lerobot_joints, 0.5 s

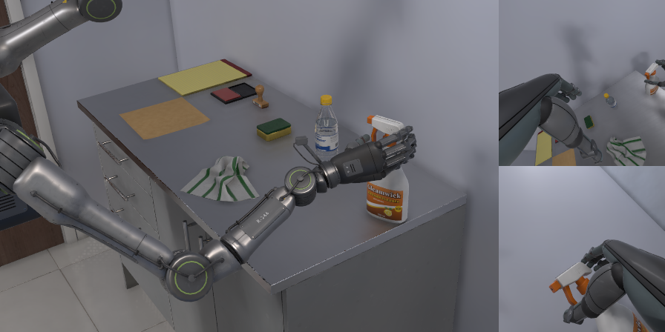R joints 34 31 79 -33 -21 131, 893 -474 230, 94 35 0, 32 -87 37, 103, tips 18 -4 148, 25 116 149, 5 116 149, -15 116 145, -32 113 127. L joints 119 -2 37 11 -113 34, 698 -130 576, 0 0 -100, -100 0 0, 114, tips 18 13 147, 25 -124 148, 5 -124 149, -15 -125 145, -33 -123 122. Torso joints 745. Camera -94 -1542 991, 43 75 -50, 85 -53 -7
{"right_j1.pos": 33.5, "right_j2.pos": 31.4, "right_j3.pos": 79.4, "right_j4.pos": -33.5, "right_j5.pos": -20.8, "right_j6.pos": 131.2, "right_grip.pos": 90, "right_thumb_x.pos": 17.8, "right_thumb_y.pos": -4.4, "right_thumb_z.pos": 148.0, "right_index_x.pos": 25.1, "right_index_y.pos": 116.2, "right_index_z.pos": 148.9, "right_middle_x.pos": 5.2, "right_middle_y.pos": 116.0, "right_middle_z.pos": 149.2, "right_ring_x.pos": -15.0, "right_ring_y.pos": 115.8, "right_ring_z.pos": 144.9, "right_little_x.pos": -32.4, "right_little_y.pos": 112.7, "right_little_z.pos": 127.4, "left_j1.pos": 119.0, "left_j2.pos": -1.6, "left_j3.pos": 36.9, "left_j4.pos": 10.8, "left_j5.pos": -113.3, "left_j6.pos": 33.7, "left_grip.pos": 100, "left_thumb_x.pos": 17.9, "left_thumb_y.pos": 12.6, "left_thumb_z.pos": 147.0, "left_index_x.pos": 25.1, "left_index_y.pos": -124.1, "left_index_z.pos": 148.4, "left_middle_x.pos": 4.8, "left_middle_y.pos": -124.5, "left_middle_z.pos": 149.1, "left_ring_x.pos": -14.9, "left_ring_y.pos": -125.1, "left_ring_z.pos": 144.7, "left_little_x.pos": -33.4, "left_little_y.pos": -123.0, "left_little_z.pos": 122.4, "t1.pos": 744.8}

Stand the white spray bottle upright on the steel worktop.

{"right_j1.pos": 33.0, "right_j2.pos": 30.5, "right_j3.pos": 79.9, "right_j4.pos": -24.0, "right_j5.pos": -25.9, "right_j6.pos": 130.4, "right_grip.pos": 90, "right_thumb_x.pos": 18.0, "right_thumb_y.pos": -4.3, "right_thumb_z.pos": 147.9, "right_index_x.pos": 25.1, "right_index_y.pos": 116.4, "right_index_z.pos": 148.9, "right_middle_x.pos": 5.2, "right_middle_y.pos": 115.6, "right_middle_z.pos": 149.2, "right_ring_x.pos": -14.9, "right_ring_y.pos": 116.0, "right_ring_z.pos": 144.9, "right_little_x.pos": -33.2, "right_little_y.pos": 116.6, "right_little_z.pos": 125.5, "left_j1.pos": 119.0, "left_j2.pos": -1.6, "left_j3.pos": 36.9, "left_j4.pos": 10.8, "left_j5.pos": -113.3, "left_j6.pos": 33.7, "left_grip.pos": 100, "left_thumb_x.pos": 17.9, "left_thumb_y.pos": 12.6, "left_thumb_z.pos": 147.0, "left_index_x.pos": 25.1, "left_index_y.pos": -124.1, "left_index_z.pos": 148.4, "left_middle_x.pos": 4.8, "left_middle_y.pos": -124.5, "left_middle_z.pos": 149.1, "left_ring_x.pos": -14.9, "left_ring_y.pos": -125.1, "left_ring_z.pos": 144.7, "left_little_x.pos": -33.4, "left_little_y.pos": -122.9, "left_little_z.pos": 122.4, "t1.pos": 744.8}
